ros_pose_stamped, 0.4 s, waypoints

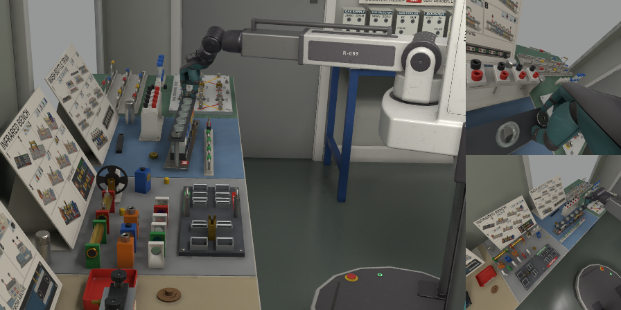R 790 -76 115, 0 2 -100, 80 -60 -1, 13, tips 15 24 122, 15 71 123, 7 34 82, -8 30 76, -18 32 68. Base. Camera 61 2127 849, 23 -90 -38, -96 -26 3
pose: {position: {x: 0.7897, y: -0.0756, z: 0.1152}, orientation: {x: -0.894, y: -0.448, z: -0.005, w: 0.008}}
gripper: {position: 0.0132}
thumb: {thumb_x: 0.0154, thumb_y: 0.0245, thumb_z: 0.1217}
index: {index_x: 0.0151, index_y: 0.0710, index_z: 0.1228}
middle: {middle_x: 0.0068, middle_y: 0.0343, middle_z: 0.0819}
ring: {ring_x: -0.0083, ring_y: 0.0304, ring_z: 0.0757}
little: {little_x: -0.0181, little_y: 0.0316, little_z: 0.0680}
base: {forward: 0.0000, left: 0.0000, turn_left: 0.000}

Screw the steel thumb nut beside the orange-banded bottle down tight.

pose: {position: {x: 0.7883, y: -0.0780, z: 0.1172}, orientation: {x: -0.816, y: -0.578, z: -0.002, w: 0.004}}
gripper: {position: 0.0109}
thumb: {thumb_x: 0.0157, thumb_y: 0.0291, thumb_z: 0.1209}
index: {index_x: 0.0156, index_y: 0.0679, index_z: 0.1223}
middle: {middle_x: 0.0062, middle_y: 0.0363, middle_z: 0.0861}
ring: {ring_x: -0.0082, ring_y: 0.0309, ring_z: 0.0766}
little: {little_x: -0.0181, little_y: 0.0326, little_z: 0.0705}
base: {forward: -0.0001, left: -0.0004, turn_left: 0.000}
